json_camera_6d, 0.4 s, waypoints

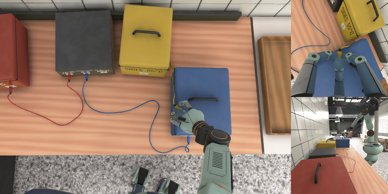R 132 44 988, -36 -41 84, 79 -61 4, 13, tips 0 -12 139, 3 10 144, 18 -11 96. Base. Camera 1192, 2 -18 -98
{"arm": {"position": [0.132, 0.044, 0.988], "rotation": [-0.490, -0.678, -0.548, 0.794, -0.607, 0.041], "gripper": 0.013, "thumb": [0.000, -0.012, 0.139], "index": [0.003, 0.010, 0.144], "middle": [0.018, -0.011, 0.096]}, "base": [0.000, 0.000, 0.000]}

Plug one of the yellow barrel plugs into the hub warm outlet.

{"arm": {"position": [0.118, 0.084, 0.989], "rotation": [-0.491, -0.664, -0.564, 0.775, -0.629, 0.066], "gripper": 0.000, "thumb": [0.000, -0.002, 0.132], "index": [-0.001, -0.006, 0.138], "middle": [0.018, -0.011, 0.095]}, "base": [0.000, 0.000, 0.000]}
